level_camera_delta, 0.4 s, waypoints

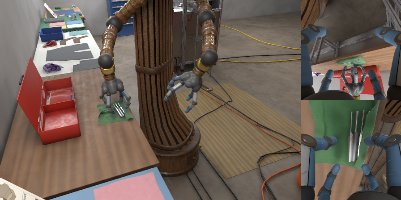R -219 687 1117, 9 99 5, 95 -7 -30, 98, tips 0 -59 179, 58 0 179, 0 59 179, -59 0 179. L 133 626 1071, -50 86 9, 47 36 -81, 160, tips 0 89 179, 90 0 179, 0 -90 179, -90 0 179. Base. Camera 1599, -2 51 86, 100 3 0

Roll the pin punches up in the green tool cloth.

R435474488493467510505t500496500i504500501m500503500r497500500 L499500499500500500499t500500500i501500499m500500500r500500499 B500500500
